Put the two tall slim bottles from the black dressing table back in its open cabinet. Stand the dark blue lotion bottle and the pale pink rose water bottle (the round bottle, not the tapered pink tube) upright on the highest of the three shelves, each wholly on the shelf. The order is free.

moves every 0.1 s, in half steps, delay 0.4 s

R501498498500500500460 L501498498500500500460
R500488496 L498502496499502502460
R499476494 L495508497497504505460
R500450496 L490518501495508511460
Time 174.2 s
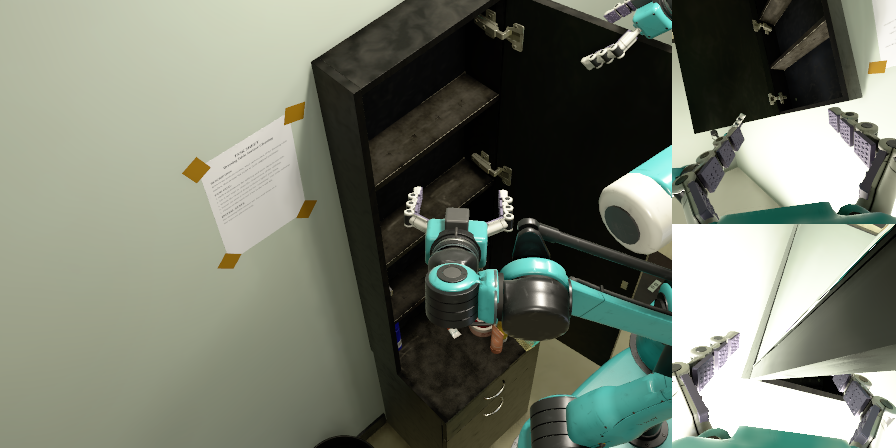C553 R589744520442573537451505413116e624736400 L517732429513537592401499515116e604749358

R499422497 L483532504491512518463
R493398493502498497500 L477546507488516526500
R481386485506494490500 L471556508485518531500
R463402476513488480500 L467564510483520534500
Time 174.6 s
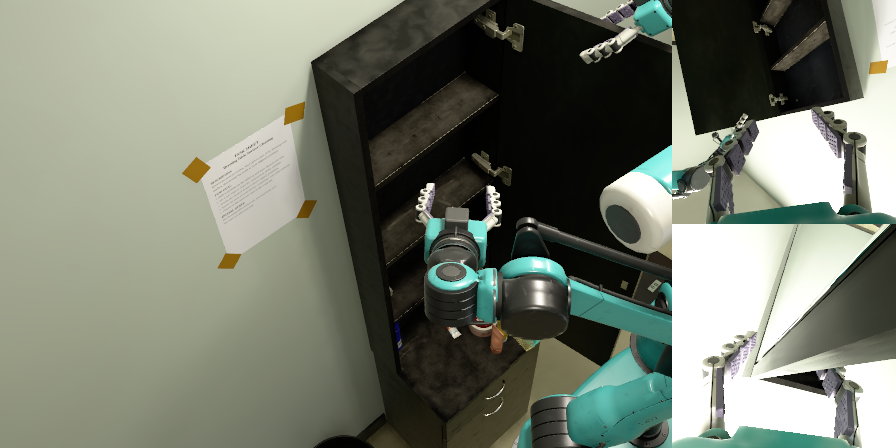C553 R589742520443573536451505413075e624736401 L517733429514538592401497516069e604749358

R448434467518484471500 L466568509481522538500
R441468462521480466500 L464568508481524538500
R440492460524478463500 L464568508481524538500
R442508461524476463500 L464568508481524538500
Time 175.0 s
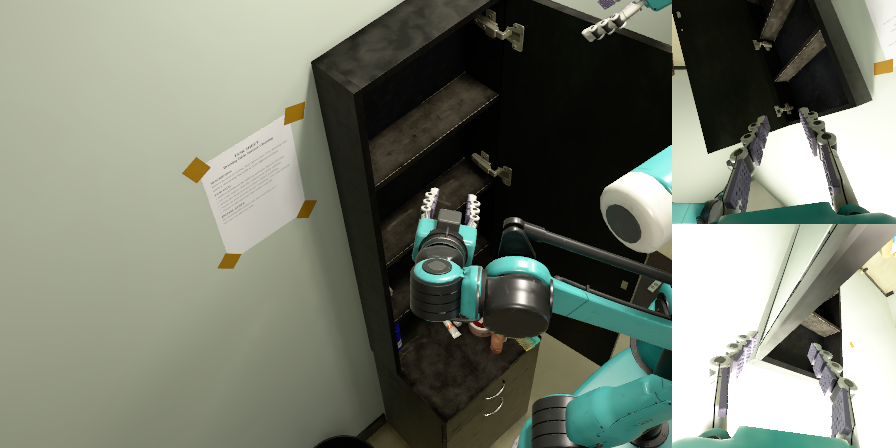C553 R588727520444575537452507412076e624734409 L513741430516545588404485525046e601747356

R444520465524476463500 L466568509481522538500
R446534470523474465500 L466566512481522538500
R448548474521474463500 L466566512481522538500
R450562478519474462500 L466566512481524538500
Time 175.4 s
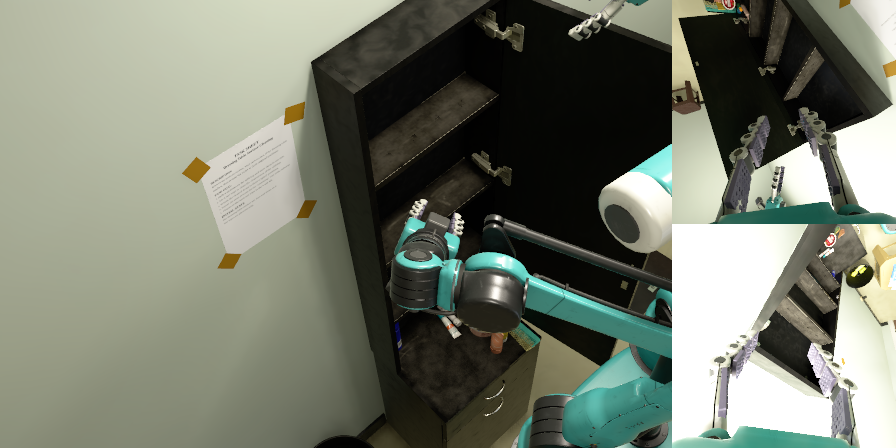C553 R579722515455580540465525410076e625734414 L507752432517557580413470539046e595744353

R452576482517474461500 L466566509481524538500
R455588485517474461500 L465566511483524539500
R455598488516474460500 L465564511483524539500
R458606492516476460500 L467564510483522539500
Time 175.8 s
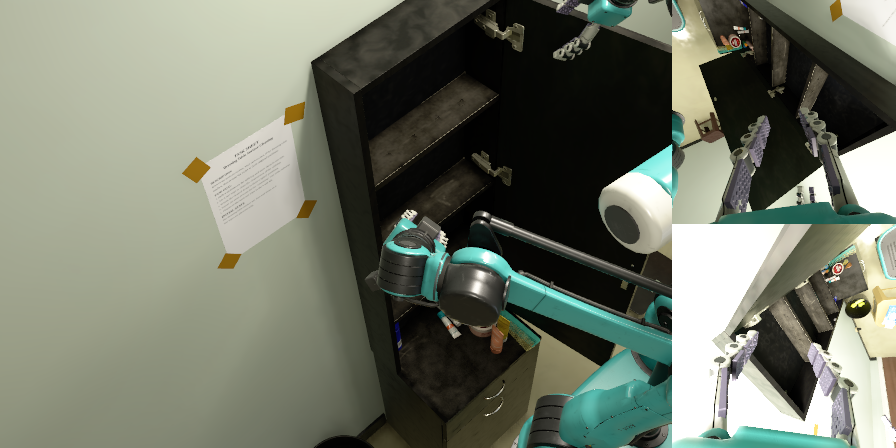C553 R569730510468583545487543411076e630735409 L501765435513569571428457555046e589742350

R460614496515476457500 L467562510480522539500
R463622498515476457500 L467562510480522539500
R465626499515478457500 L466562512481524538500
R466630502515478457500 L466564512481524538500
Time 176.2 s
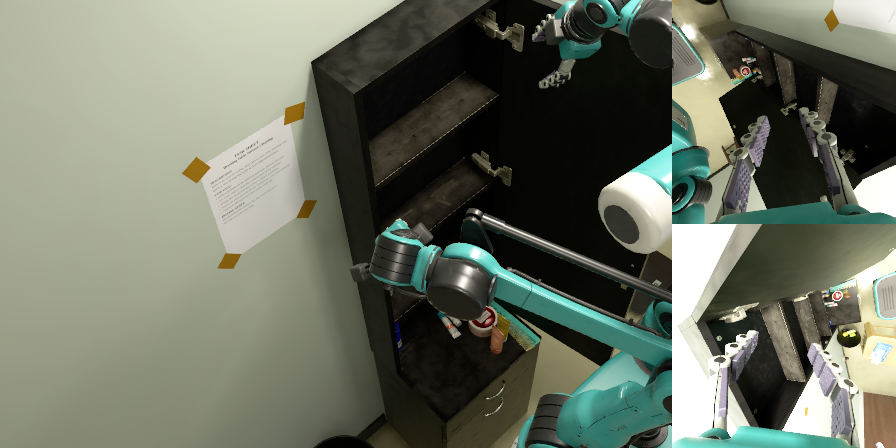C553 R562743508478585549507551414076e635735407 L496774437507577563444451567046e586741349

R466632502515478457500 L466564512481524538500
R467634503515478457500 L466564512481524538500
R469636504517480459500 L465564511483522539500
R471636505517480459500 L465564511483522539500
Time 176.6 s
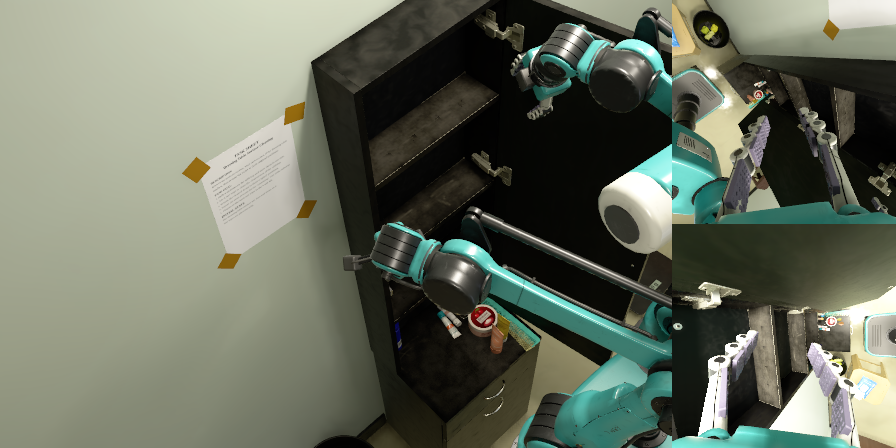C553 R556763509492583555530554422076e639736407 L490785439498584554464449578046e582740347

R471636505517480459500 L466566512481522538500
R471636505517478459500 L466566512481524538500
R471638505515478457500 L464568512481524538500
R471638508515478457500 L464568512481524538500
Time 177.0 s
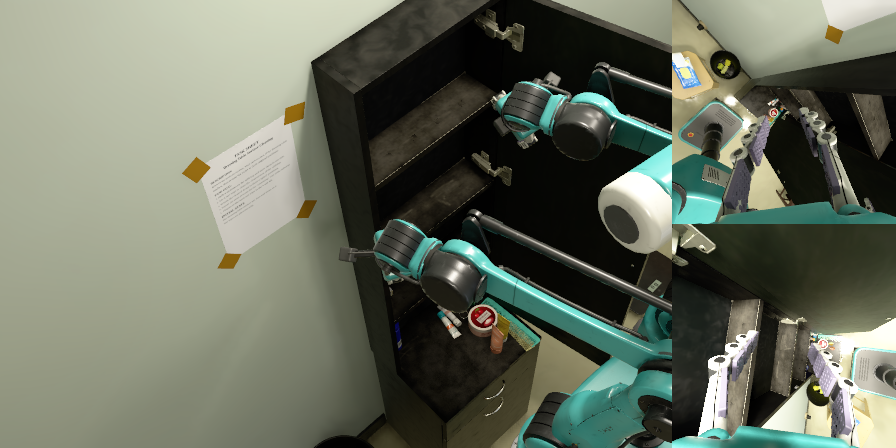C553 R550785510504578562551552431076e638735411 L484796441487588547485452586046e578739347

R473636509514478459500 L464570512481524538500
R473636509514478459500 L463570514481522538500
R472634511514478459500 L463572514481522538500
R474634512514478459500 L461574513483522539500
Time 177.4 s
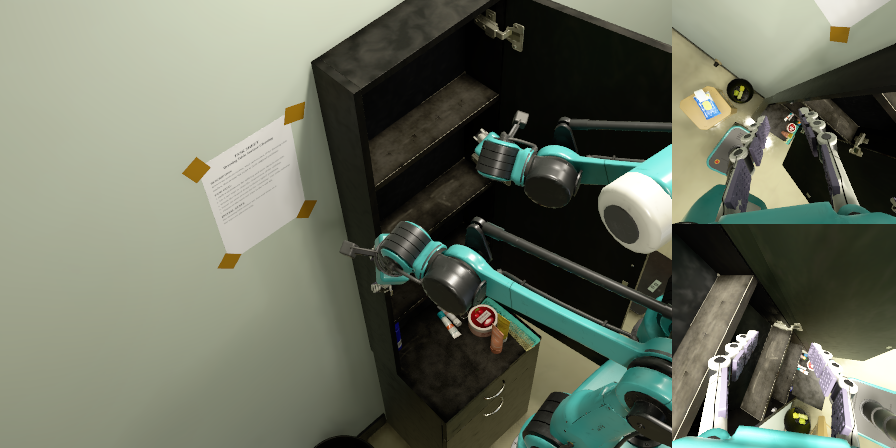C553 R545807511514570571570544443076e629734418 L478807443474588540506460591046e575738347

R473636513514476459500 L460574515481524538500
R473634513514478459500 L461574513482524536500
R474632512514478459500 L463572514483522534500
R476620511512480463500 L465568514484520533500
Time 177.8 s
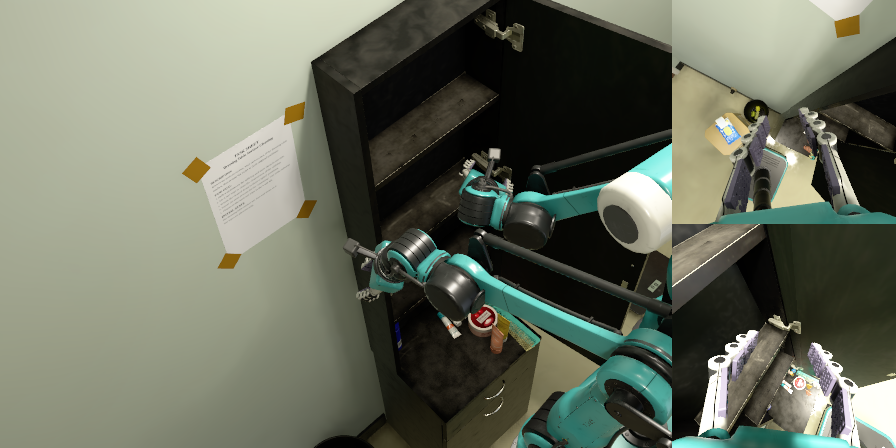C553 R539831514520557579586528458076e603737429 L471820446459585535526475593046e568736351

R480604509510482469500 L469558511487518527500
R487578506508488477500 L479546508489514521500
R493556503506492483500 L487532506492510516500
R497534501502494489500 L493518503
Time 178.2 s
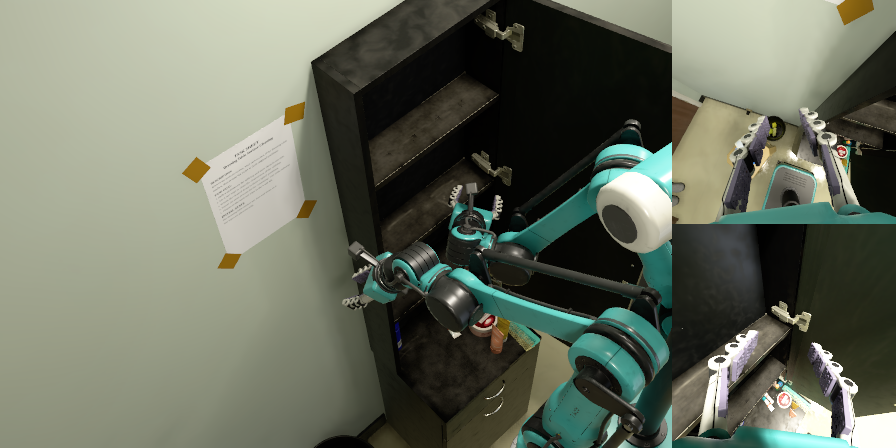C553 R535850516521547586594513470076e583745437 L465831448449579533540488591046e561734357

hold
hold
hold
hold
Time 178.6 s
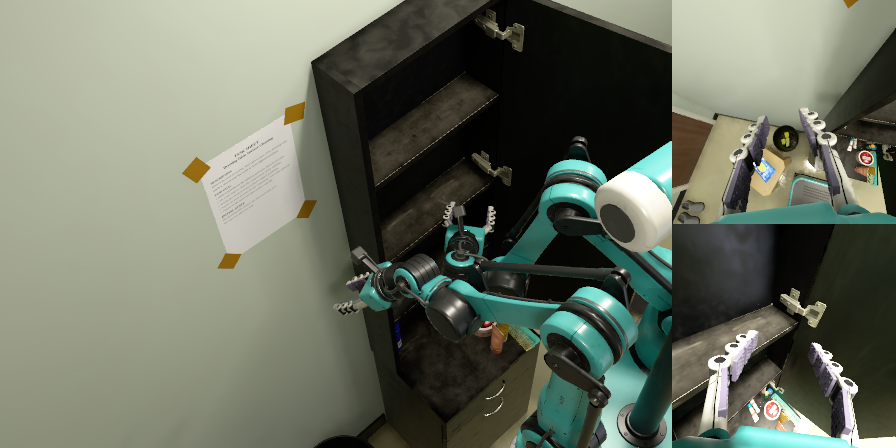C553 R532863517521539590597502477076e566759442 L461839450442575533548499588046e554734365

L503498499
hold
R506496499
R506494499
hold
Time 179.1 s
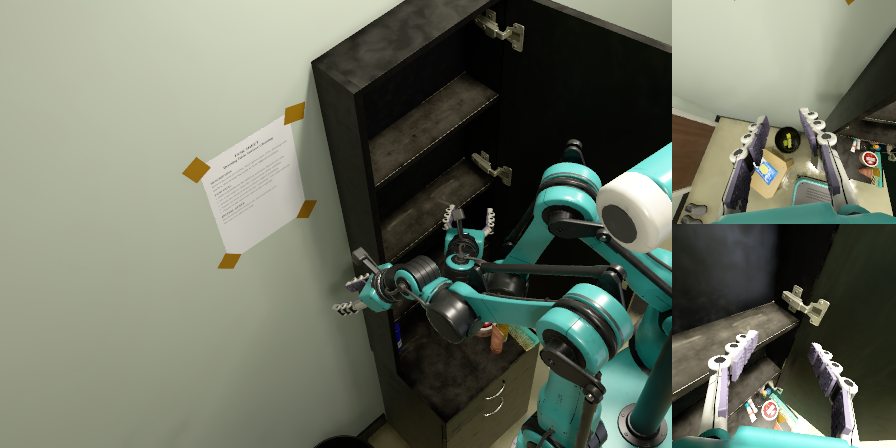C553 R532865517520539590598500478076e564761443 L460840450441574532548500588046e553734367

hold
hold
hold
R503498499 L503498499
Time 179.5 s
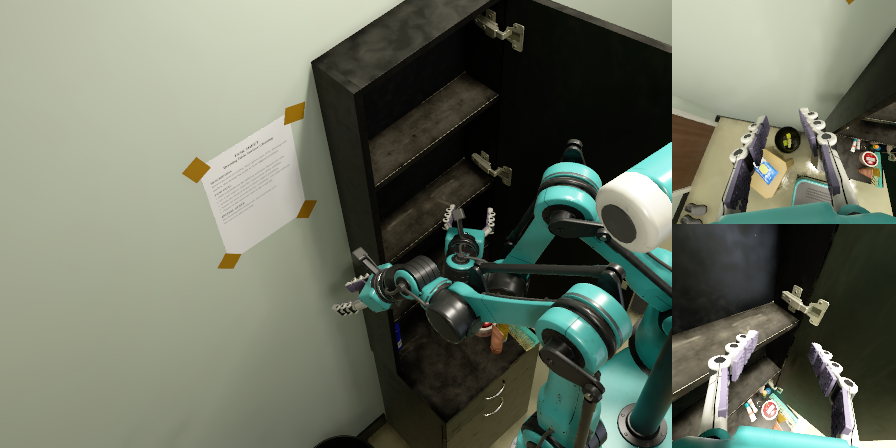C553 R532865517520539590598500478076e565761443 L460840450441574532548500588046e553734367

R503504499e496510502 L503502499e497506505
R503510499e496518502 L504510498e498514503
R503520499e497528501 L504520498e498524503
R503528499e497536501 L503528499e498532503
R503538499e496544502 L503536499e497540505
R503546499e496552502 L503544499e497548505
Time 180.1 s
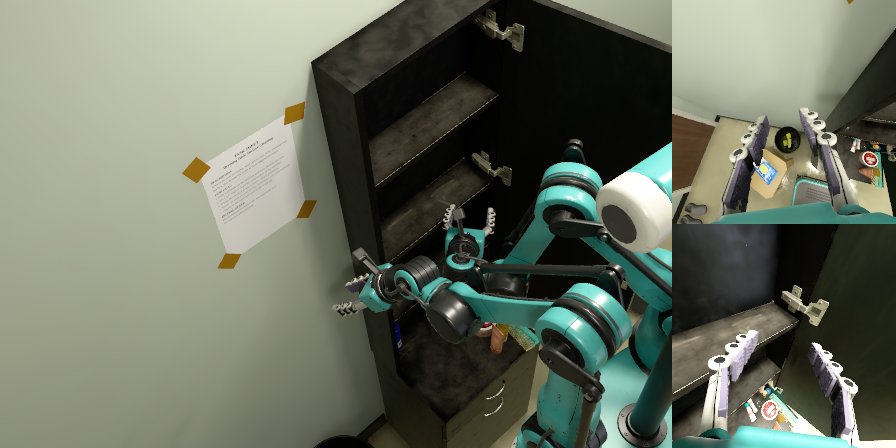C553 R532865517520539590598500478076e565761443 L460840450441574532548500588046e552734367

R503554499e496560502 L503552499e494554506
R503560499e493566503 L503560499e492558509
R503568499e490572505 L503568499e489560514
R503566499e491570504 L503566499e490560512
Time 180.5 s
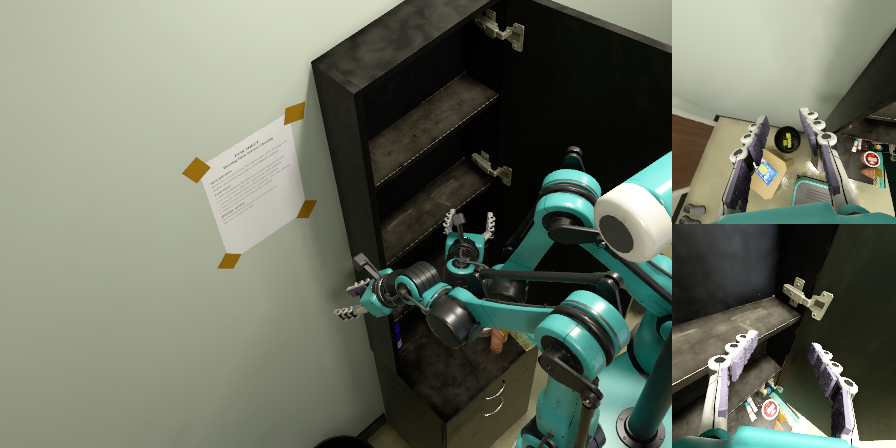C553 R532871517520539590598500478076e565767443 L460847450441574532548500588046e552740367

R503564499e491568504 L503564499e491560511
R503558499e496564502 L504558500e497560505
R504558498e496564502 L506558499e497560505
R504558498e496564502 L506556499e497560505
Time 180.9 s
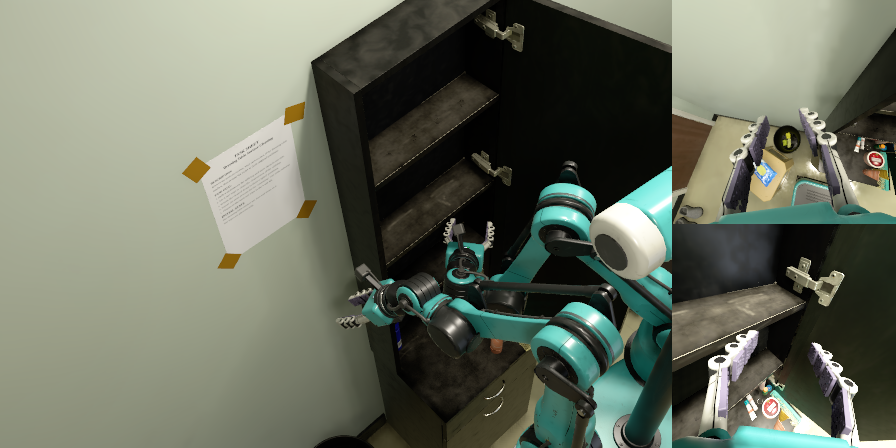C553 R532880517520539590598500478076e564775443 L460856450441574532548500588046e552747368

R503558499e496564502 L504558498e497560505
R503558499e496564502 L503558499e495560504
R503558499e496564502 L503558499e494560506
R503556499e497562501 L503556499e498560503
